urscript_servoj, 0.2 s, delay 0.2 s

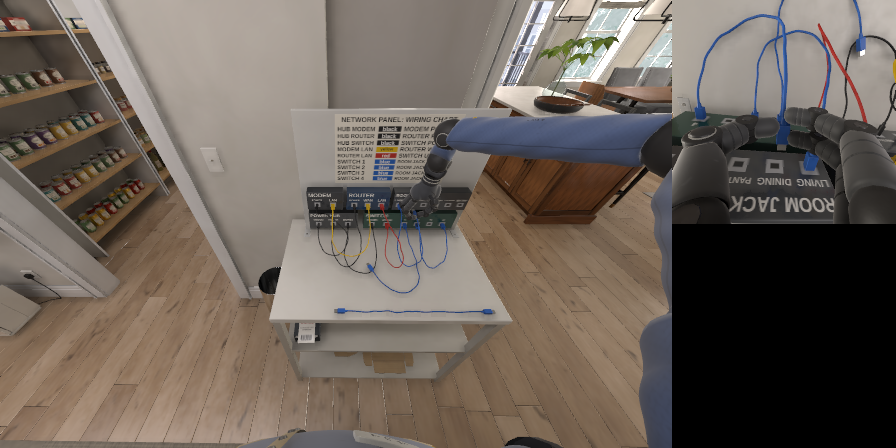R joints 101 44 -113 90 -69 7 42, 861 -336 198, 8 6 -100, -7 100 6, 7, tips 0 -17 158, 15 10 160, -15 15 160. Torso joints 849. Base. Head 0 42. Camera 142 -8 811, 74 0 -67, 0 -100 0
servoj([1.7688, 0.7669, -1.9748, 1.5698, -1.2051, 0.1232, 0.7402])
rq_move(243)
set_thumb([0.000, -0.017, 0.158])
set_index([0.015, 0.010, 0.160])
set_middle([-0.015, 0.015, 0.160])
set_torso([0.849])
set_base([0.000, 0.000, 0.0000])
set_head([0.0002, 0.7343])

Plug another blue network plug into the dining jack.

servoj([1.7519, 0.7510, -1.9691, 1.5273, -1.1961, 0.1180, 0.7622])
rq_move(255)
set_thumb([0.000, -0.005, 0.151])
set_index([0.015, -0.001, 0.155])
set_middle([-0.015, 0.005, 0.155])
set_base([0.000, 0.000, -0.0003])
set_head([0.0021, 0.7326])
